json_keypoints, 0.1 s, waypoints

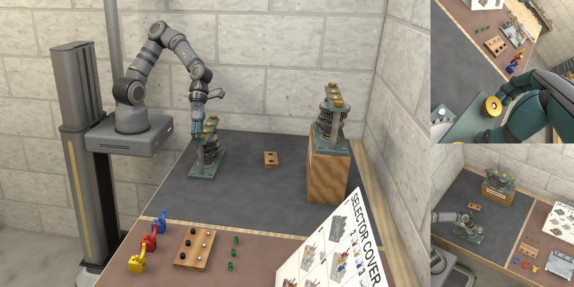R 385 -172 986, -1 0 -100, 2 -100 0, 49, tips 14 3 104, 20 65 105, 5 64 105. Base. Camera 680 -1293 1478, -19 89 -41, 98 21 0
{"arm": {"points": [386.1, -171.4, 1105.6, 383.7, -137.1, 985.5, 385.4, -206.3, 985.7], "thumb": [13.8, 2.6, 104.1], "index": [20.0, 64.9, 105.5], "middle": [4.8, 63.9, 105.0]}, "base": [0.0, 0.0, 0.000]}

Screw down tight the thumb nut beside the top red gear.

{"arm": {"points": [385.8, -171.2, 1105.7, 384.0, -143.1, 985.6, 385.5, -200.1, 985.8], "thumb": [12.6, 14.7, 104.2], "index": [20.0, 63.9, 105.4], "middle": [4.7, 63.5, 104.9]}, "base": [-0.4, -0.2, 0.000]}
